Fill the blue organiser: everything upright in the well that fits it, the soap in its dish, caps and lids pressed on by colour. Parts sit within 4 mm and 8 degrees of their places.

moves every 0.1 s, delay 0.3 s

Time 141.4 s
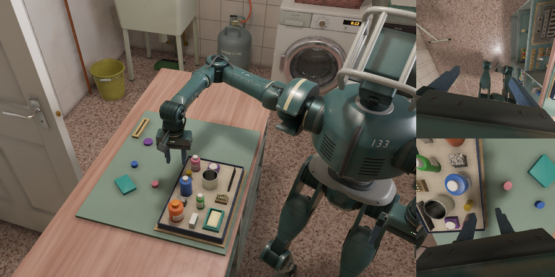C543 R467731470501600500401501510043e506679533 L607689356499600500420499559110e680651347

R451518521500495501500
R455519519500495501500
R461519516501497501500
R473517512501498501500
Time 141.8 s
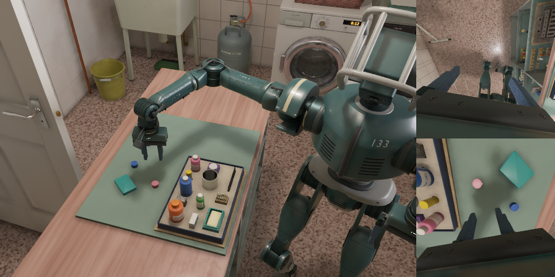C543 R446737479501600500400501503043e502681527 L607689356499600500420499559110e680651347

R484514506
R493509503
hold
hold
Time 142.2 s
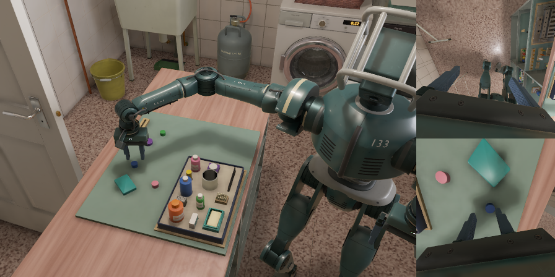C543 R432745485501600500400501499043e498684519 L607689356499600500420499559110e680651347

hold
R500508500
R500516499
R500518499
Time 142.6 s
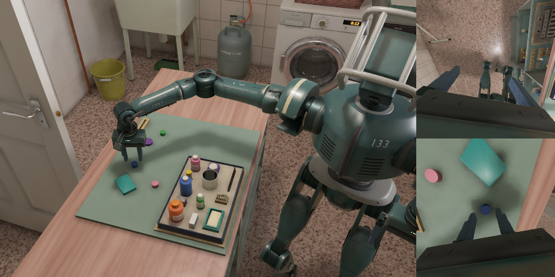C543 R431746486500600501400500499043e498684519 L607689356499600500420499559110e680651347

R500516500500499500478
R500510500
hold
hold
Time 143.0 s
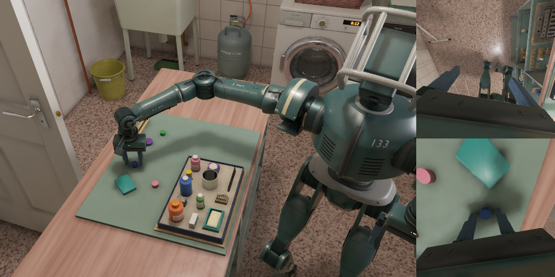C543 R431753486500600501400500498038e497685518 L607689356499600500420499559110e680651347

R500500500
R500500500500500500494
hold
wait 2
R501489499
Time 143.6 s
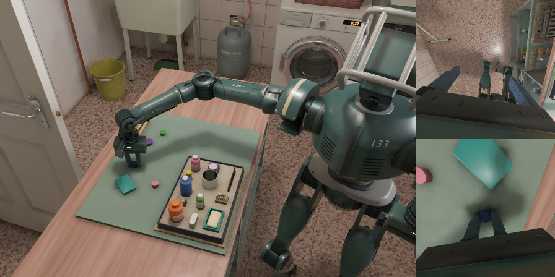C543 R431754486500600501400500498024e497686518 L607689356499600500420499559110e680651347

R504478497
R514470490
R524467483
R531469477500499499500
R536475474500498499500
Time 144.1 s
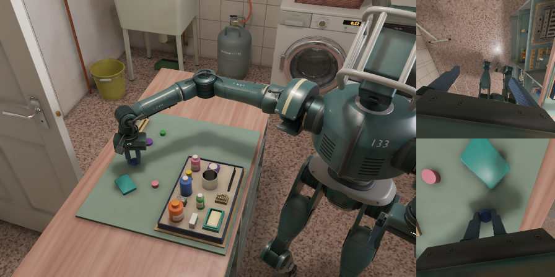C543 R435744483500600501400500498024e498684521 L607689356499600500420499559110e680651347

R539480471
R541483470500499499500
R541485470500499499500
R541487469499498499500
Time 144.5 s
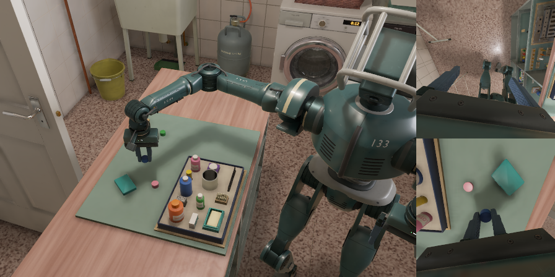C543 R448734473500600501400500496024e501681526 L607689356499600500420499559110e680651347

R541488469
R541489470500498499500
R537490472
R532494476500499500500
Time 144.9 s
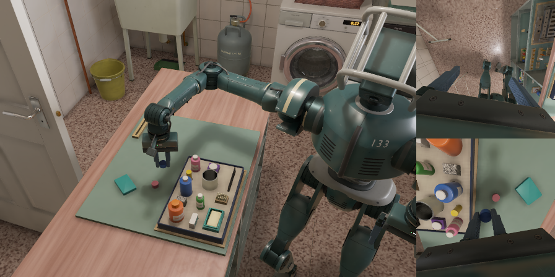C543 R466728460500600500400500494024e501681526 L607689356499600500420499559110e680651347

R522500484
R513505491
R506505496
hold
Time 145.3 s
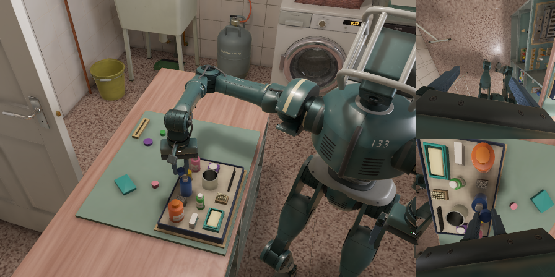C543 R480726450500600501400500492024e499682521 L607689356499600500420499559110e680651347

hold
hold
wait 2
R499501500
R499503500
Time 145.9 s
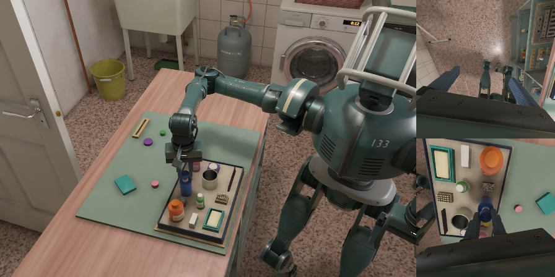C543 R481727449500600500400500492024e498682521 L607689356499600500420499559110e680651347

R500505500
R500506500
R500506500
R500505500
R500505500
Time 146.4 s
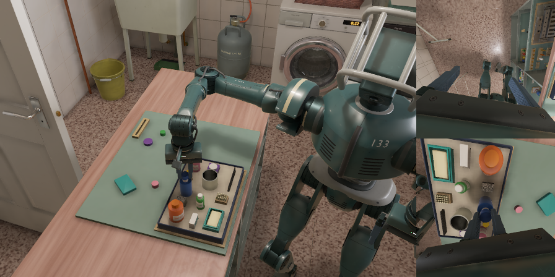C543 R481729449500600500400500492024e498682521 L607689356499600500420499559110e680651347

R500504500
hold
hold
R500501500
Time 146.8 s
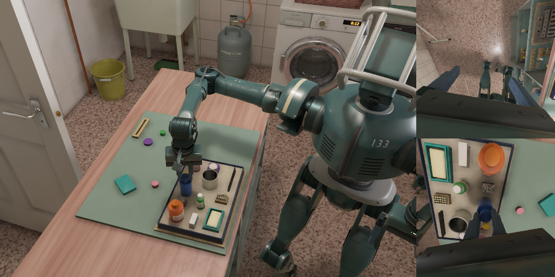C543 R481731449500600500400500492024e499682521 L607689356499600500420499559110e680651347

R500504500
R500506500
R500509500
R500512500
R500515500
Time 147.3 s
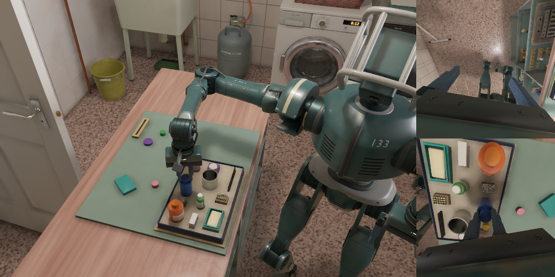C543 R481731449500600500400500492024e499682521 L607689356499600500420499559110e680651347

R500517500
hold
R500517500501499498500
hold
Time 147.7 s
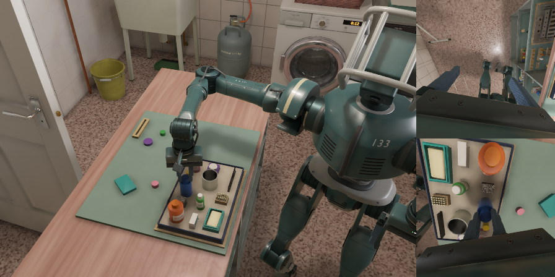C543 R481732449499600500400499493024e499682521 L607689356499600500420499559110e680651347

hold
R500509500
R500502500501500499511
R500500500
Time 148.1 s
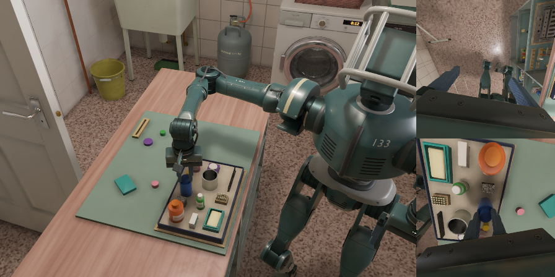C543 R481732449500600500400500492024e499683521 L607689356499600500420499559110e680651347

hold
hold
hold
hold
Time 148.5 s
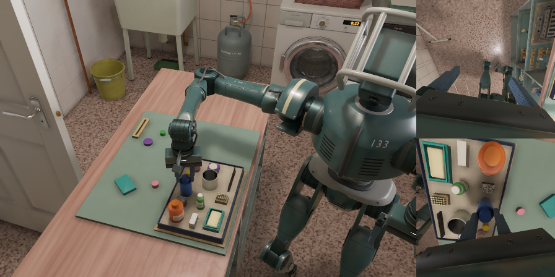C543 R481732449500600501400501492035e498683521 L607689356499600500420499559110e680652347

R498490501
R494480503500500500508
R481479508499501500500
R468485514500502500500
R459497519500503500500
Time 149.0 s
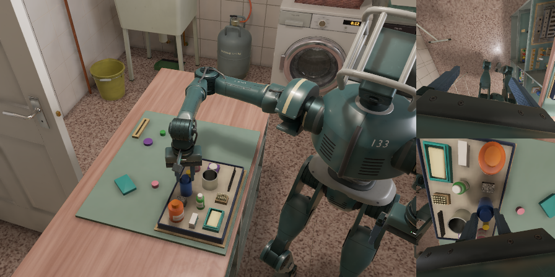C543 R481729449500600501400500492035e498682521 L607689356499600500420499559110e680651347

R457509520500503500500
R460522518
R466532515500502500500
R477538510
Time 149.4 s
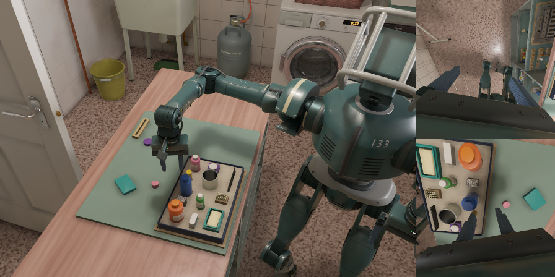C543 R466725455501600500400501495043e499682521 L607689356499600500420499559110e680651347

R487539506500501501500
R494532502
R498521500
R500511500
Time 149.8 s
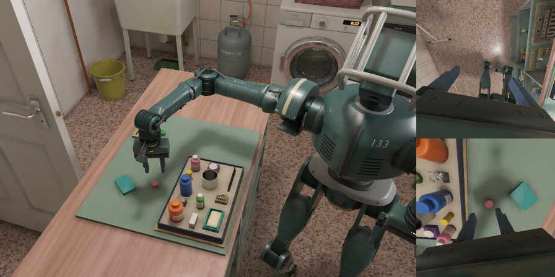C543 R454738461502600500400502498043e498684521 L607689356499600500420499559110e680651347

hold
hold
hold
R500508499
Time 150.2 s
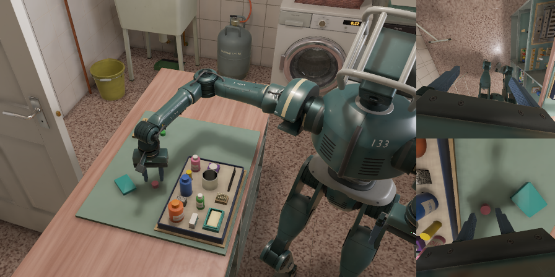C543 R453746461501600500400501498043e498685520 L607689356499600500420499559110e680651347

R500516499
R500518500
R500515500500501500477
R500509500
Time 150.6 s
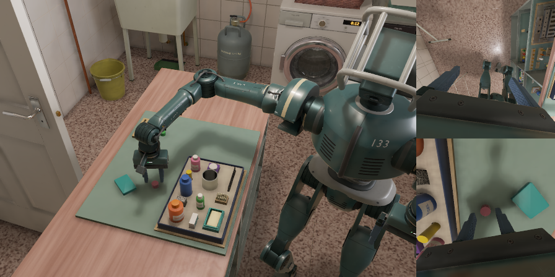C543 R453751461501600500400501498043e498685520 L607689356499600500420499559110e680651347

R500504500500500500500
hold
hold
R502490501
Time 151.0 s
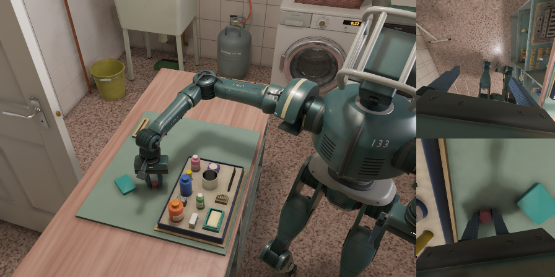C543 R453754461501600500400501499024e498686519 L607689356499600500420499559110e680651347

R506478503500500500495
R516468506
R528464510
R536465514
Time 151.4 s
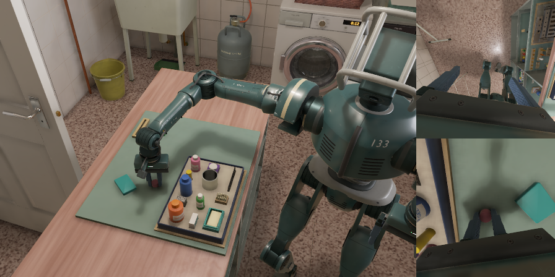C543 R454749462501600500400501499024e499685521 L606689356499600500420499559110e680651347

R540469516
R543472517
R543476517
R541482516500499499500
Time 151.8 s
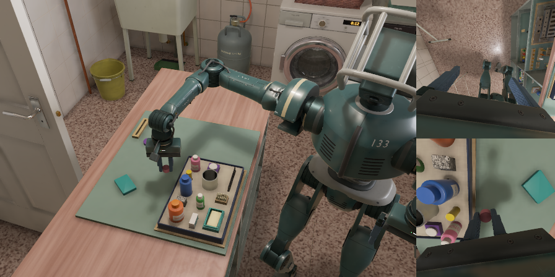C543 R468735467500600500400500499024e506678532 L607689356499600500420499559110e680651347

R537490514e523492520
R525501510
R512509505
R504509502
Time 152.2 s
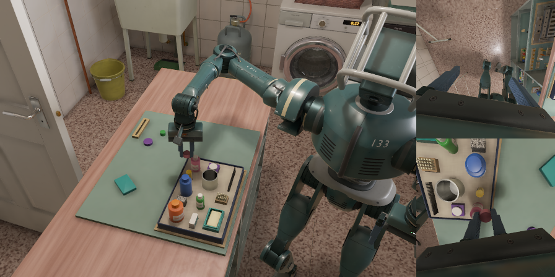C543 R485726474500600500400500498024e516672542 L607689356499600500420499559110e680652347

hold
hold
hold
hold
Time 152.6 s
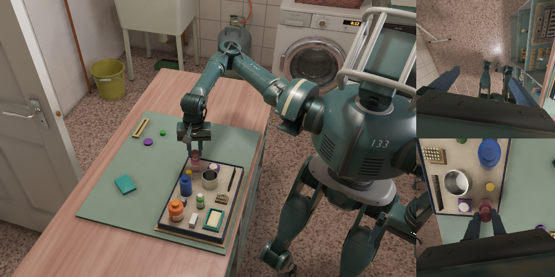C543 R489729476501600500400501498024e519671544 L607689356499600500420499559110e680652347

R500502500
R500504500
R500505500
R501506500
R501506500
R500506500
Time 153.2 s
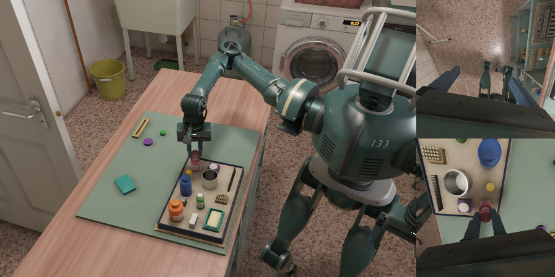C543 R489731476501600500400501498024e519671544 L607689356499600500420499559110e680652347

R499505500
hold
R500501500
hold
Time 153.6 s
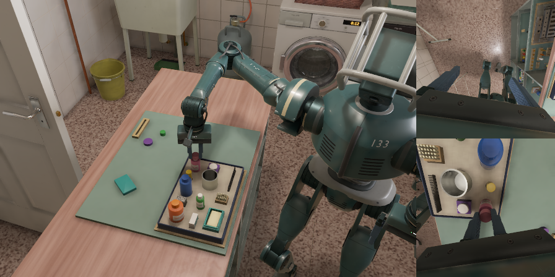C543 R489733476501600500400501498024e518671544 L607689356499600500420499559110e680652347

hold
R500503500
R500506500
R500509500
R500512500
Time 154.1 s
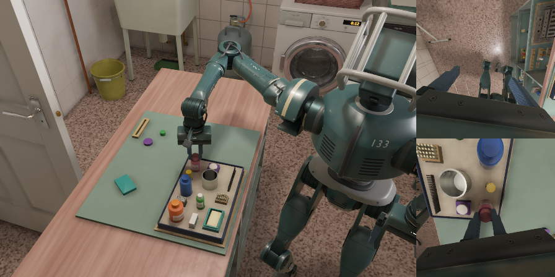C543 R489733476501600500400501498024e518671544 L607689356499600500420499559110e680652347

R500515500
R500517500
R500517500501500499500
hold
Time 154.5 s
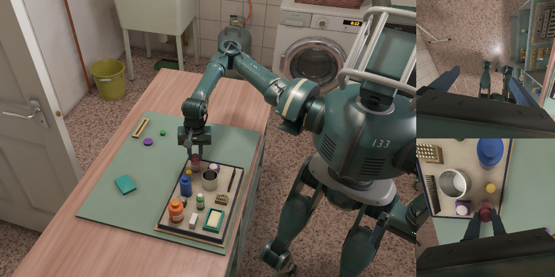C543 R489734475500600500400500498024e518670544 L607689356499600500420499559110e680651347

hold
R500509501
R500501501500500499511
R500500501
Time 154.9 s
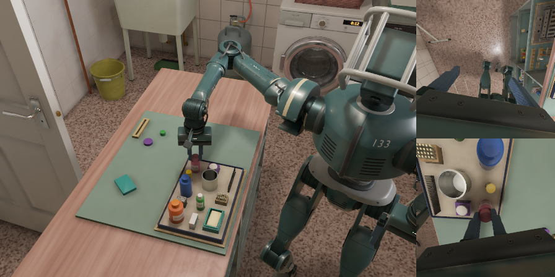C543 R489734475500600500400500498024e518670543 L607690356499600500420499559110e680652347

hold
hold
hold
hold
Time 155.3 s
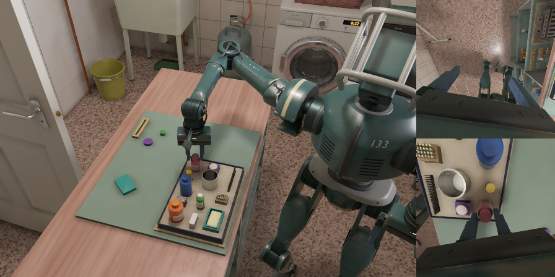C543 R489734476501600500400501498035e518670544 L607689356499600500420499559110e680652347

R499490501
R496480504500500500520
R484480513
R472487523e506501505
R464499530
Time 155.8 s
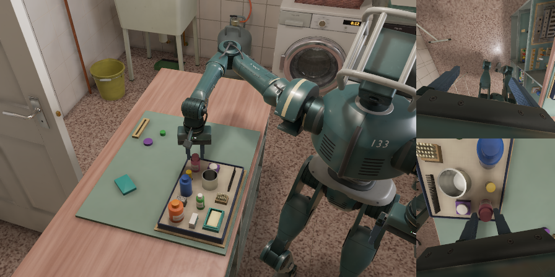C543 R488730476501600500400501498038e519670544 L607689356499600500420499559110e680652347

R462510532
R462515533
R462516533
R461516533
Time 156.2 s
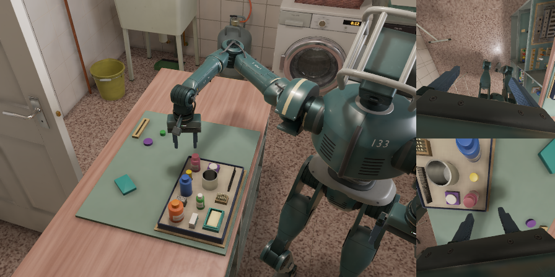C543 R474728488501600500400501498055e521670546 L607689356499600500420499559110e680651347

R461516533
R461516532e488510492
R463516531
R466516529
